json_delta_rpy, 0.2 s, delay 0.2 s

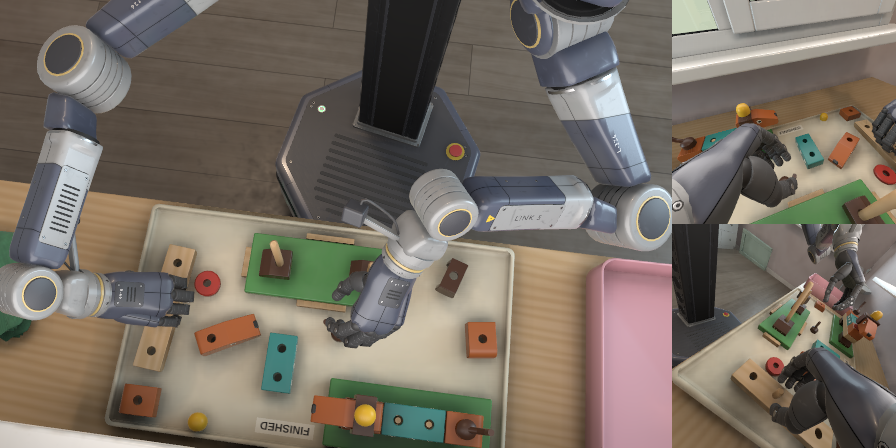R 553 -211 65, -13 -4 -99, -31 95 0, 30, tips 15 24 124, 21 69 125, 4 69 125, -12 70 121, -28 72 109. L 503 60 141, 11 -48 -87, -97 -22 0, 24, tips 15 -27 124, 21 -66 125, 4 -66 125, -13 -67 121, -28 -68 109. Base. Camera 645 103 1053, -27 -9 -96, -33 94 0

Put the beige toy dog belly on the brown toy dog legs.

{"right": {"position": {"x": -0.6, "y": -0.1, "z": -0.1}}}
